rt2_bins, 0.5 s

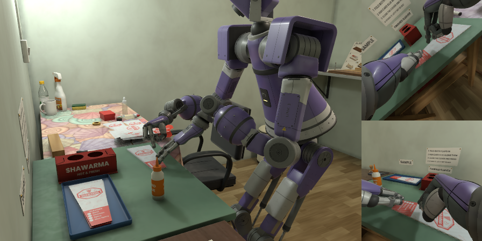R 467 -79 53, 16 62 -77, 92 18 34, 0, tips 21 44 80, 17 49 125, 6 43 74, -10 40 67. L 373 9 19, -3 0 -100, -100 2 3, 24, tips 56 -104 74, 27 -143 97, 5 -143 113, -18 -145 97. Base. Camera 675 989 458, -27 -92 -27, -96 29 -1

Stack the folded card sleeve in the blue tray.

0 128 128 132 128 128 128 255 128 128 128 128 127 128 128 128 128 128 128 128 118 123 168 128 128 128 176 128 128 128 128 128 128 127 119 120 128 128 128 128 128 128
